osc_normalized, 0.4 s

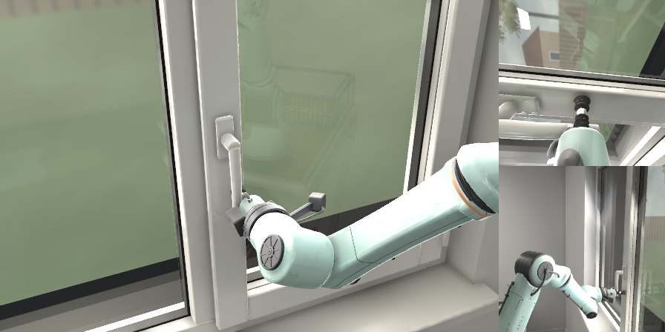R 919 -225 1319, 72 -70 0, -24 -24 -94, 40. Camera 598 488 1784, 34 -81 -47, -93 -37 -3

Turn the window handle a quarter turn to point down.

[-0.031, -0.022, 0.000, 0.000, -0.009, -0.002, -1.00]
